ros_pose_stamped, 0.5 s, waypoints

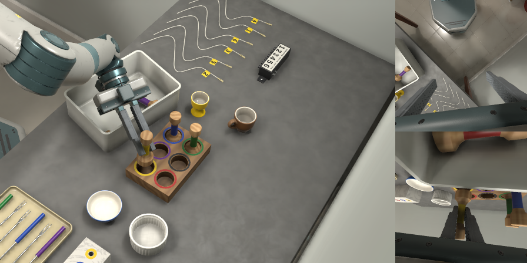R 534 -576 106, 15 -84 -53, 98 18 -1, 17. L 586 6 321, 0 0 -100, 0 100 0, 128. Camera 271 -1283 1182, 30 53 -80, 92 -38 9
right_pose: {position: {x: 0.5345, y: -0.5762, z: 0.1057}, orientation: {x: 0.557, y: 0.673, z: -0.314, w: 0.372}}
right_gripper: {position: 0.0168}
left_pose: {position: {x: 0.5861, y: 0.0055, z: 0.3210}, orientation: {x: 0.001, y: -1.000, z: -0.001, w: 0.001}}
left_gripper: {position: 0.1280}

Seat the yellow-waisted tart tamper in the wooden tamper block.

right_pose: {position: {x: 0.5327, y: -0.5811, z: 0.0988}, orientation: {x: 0.556, y: 0.663, z: -0.321, w: 0.384}}
right_gripper: {position: 0.0000}
left_pose: {position: {x: 0.5851, y: 0.0058, z: 0.3215}, orientation: {x: 0.001, y: -1.000, z: 0.000, w: 0.000}}
